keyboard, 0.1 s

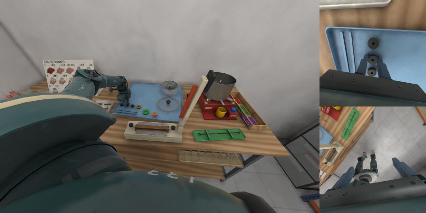R 365 34 58, 0 100 0, 77 0 -63, 110. L -259 560 627, 0 100 0, 34 0 94, 26. Base. Head 39 43. Camera 1421, 0 68 73, 100 0 0

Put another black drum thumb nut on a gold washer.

L> r2 x25
